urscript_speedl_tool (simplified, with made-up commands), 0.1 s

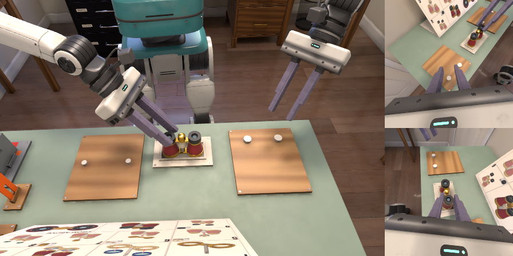R -70 481 387, 64 74 -19, -28 -1 -96, 30. L 195 441 420, -41 79 -46, -75 0 66, 34. Base. Camera 559, -2 76 65, 100 3 0

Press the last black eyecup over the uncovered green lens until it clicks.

right: speedl(in_tool([0.028, 0.000, -0.028, 0.00, 0.00, 0.00]), a=5)
right: rq_move(255)
left: speedl(in_tool([0.000, 0.000, 0.000, 0.00, 0.00, 0.00]), a=5)
left: rq_move(186)
set_base([0.000, 0.000, 0.00])
